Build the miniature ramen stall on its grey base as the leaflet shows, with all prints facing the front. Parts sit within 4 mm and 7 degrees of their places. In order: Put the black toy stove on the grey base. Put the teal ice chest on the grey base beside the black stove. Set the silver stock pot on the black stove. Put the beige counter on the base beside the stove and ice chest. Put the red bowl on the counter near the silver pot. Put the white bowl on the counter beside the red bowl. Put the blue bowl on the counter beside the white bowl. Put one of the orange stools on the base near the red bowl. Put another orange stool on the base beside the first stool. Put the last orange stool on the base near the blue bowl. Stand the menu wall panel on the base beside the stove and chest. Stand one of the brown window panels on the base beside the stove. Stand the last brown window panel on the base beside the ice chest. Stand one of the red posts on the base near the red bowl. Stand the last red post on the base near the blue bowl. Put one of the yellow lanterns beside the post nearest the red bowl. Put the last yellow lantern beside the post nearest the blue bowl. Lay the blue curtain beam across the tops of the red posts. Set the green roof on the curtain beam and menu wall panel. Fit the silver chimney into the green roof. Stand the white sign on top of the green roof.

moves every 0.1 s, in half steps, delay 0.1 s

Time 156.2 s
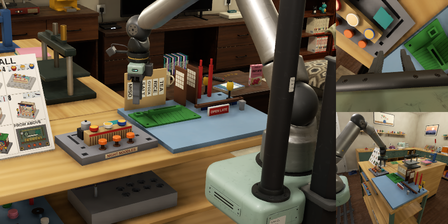C521 R481645663500600500504500600037e550542625

R516472615500460500500
R516474615500460500500
R518476615502462500500
R518478615502464500500
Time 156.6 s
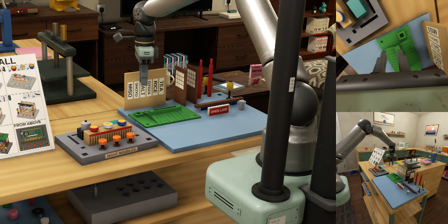C521 R485638689500600499474501597024e552551637

R516480613500466500500
R515488609500472500500
R513498595502478500500
R510508569502486500500
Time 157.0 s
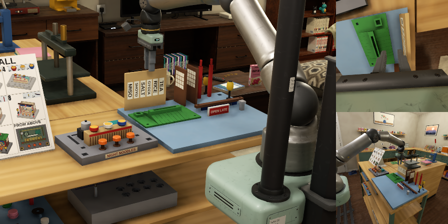C521 R488635710500600499454501589024e550563646

R505516542
R501512520
hold
R500500500
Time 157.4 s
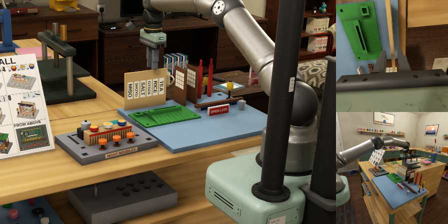C521 R490637721500600499449501586024e547573651

hold
R500504500
R500526500
R500550500
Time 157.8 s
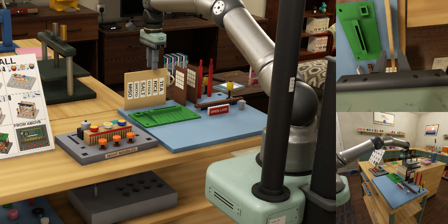C521 R490638721500600500449500586024e547573651

R500560500
R500556500
R500538500
R500518500
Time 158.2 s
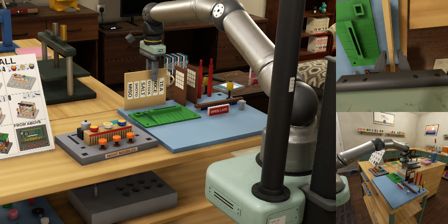C521 R490650721500600500449500586024e547576653

hold
R500500500
hold
R500500500500500500476
